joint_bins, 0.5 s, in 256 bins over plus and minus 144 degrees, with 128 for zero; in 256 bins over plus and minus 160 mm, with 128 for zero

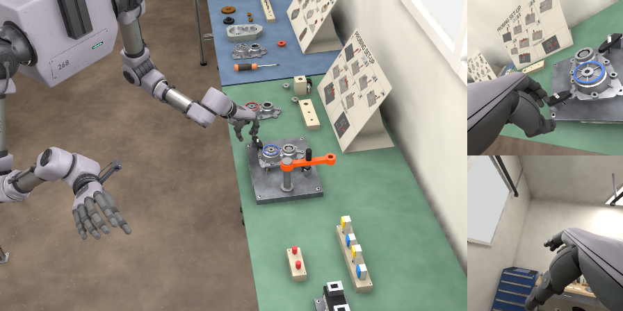R joints 2 25 129 146 50 -109, 569 -331 465, 88 -15 -44, 32 -50 80, 96, tips 15 -12 123, 26 105 124, 5 106 125, -16 106 122, -40 102 103. L joints -19 9 100 -29 -74 83, 312 417 89, 0 0 -100, -29 -96 0, 33, tips 14 -23 124, 23 -71 125, 5 -71 125, -11 -40 66, -27 -37 59. Torso joints 681. Base. Camera 1291 -741 1333, -50 56 -66, 78 62 -7

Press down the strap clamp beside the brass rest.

128 128 128 128 128 128 255 128 128 128 128 128 128 128 128 128 128 128 128 128 128 128 128 128 127 128 129 128 88 128 128 128 128 128 128 128 128 128 128 128 128 128 128 128 128 128 128 128
